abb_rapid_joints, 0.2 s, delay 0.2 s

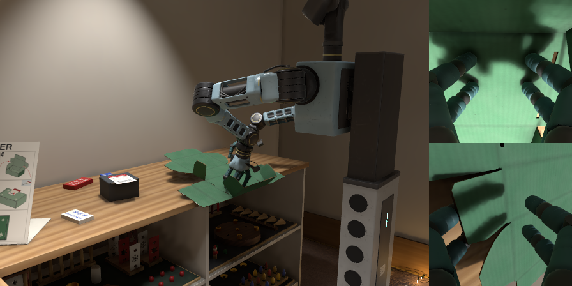R joints 60 39 -76 67 106 -56 -78, 570 -142 826, 11 60 -79, -5 80 60, 51, tips 19 -34 131, 19 33 131, -19 33 131, -19 -33 131. L joints 83 21 -120 105 55 -62 9, 418 53 775, 27 0 -96, 0 100 0, 50, tips 19 33 131, 19 -32 131, -19 -34 131, -19 33 131. Torso joints 704. Base. Camera -527 1220 1230, 66 -73 -18, -74 -67 0
T_ROB_R: MoveAbsJ [59.7,38.9,-75.7,67.1,105.9,-56.2,-77.9], vmax, fine, tool0;
T_ROB_R: g_MoveTo 50.7;
T_ROB_R: Set_thumb [18.8,-33.7,130.9];
T_ROB_R: Set_index [18.6,33.2,131.1];
T_ROB_R: Set_middle [-18.6,33.2,131.1];
T_ROB_R: Set_ring [-18.6,-32.7,131.1];
T_ROB_L: MoveAbsJ [82.7,21.4,-120.4,104.8,55.4,-61.6,8.5], vmax, fine, tool0;
T_ROB_L: g_MoveTo 49.5;
T_ROB_L: Set_thumb [18.5,33.3,130.9];
T_ROB_L: Set_index [18.6,-32.4,130.7];
T_ROB_L: Set_middle [-18.6,-33.6,131.0];
T_ROB_L: Set_ring [-18.6,33.3,131.2];
Set_torso [704.3];
Set_base [0.0,0.0,0.0];

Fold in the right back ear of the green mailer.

T_ROB_R: MoveAbsJ [69.7,31.1,-85.6,71.7,88.5,-59.3,-53.7], vmax, fine, tool0;
T_ROB_R: g_MoveTo 50.4;
T_ROB_R: Set_thumb [18.8,-33.1,130.9];
T_ROB_R: Set_index [18.6,33.2,131.4];
T_ROB_R: Set_middle [-18.6,32.8,131.1];
T_ROB_R: Set_ring [-18.6,-33.0,131.1];
T_ROB_L: MoveAbsJ [82.7,20.3,-118.5,97.0,71.1,-60.0,-4.9], vmax, fine, tool0;
T_ROB_L: g_MoveTo 51.7;
T_ROB_L: Set_thumb [18.6,33.0,131.3];
T_ROB_L: Set_index [18.6,-34.0,131.4];
T_ROB_L: Set_middle [-18.6,-34.7,131.4];
T_ROB_L: Set_ring [-18.6,32.2,131.3];
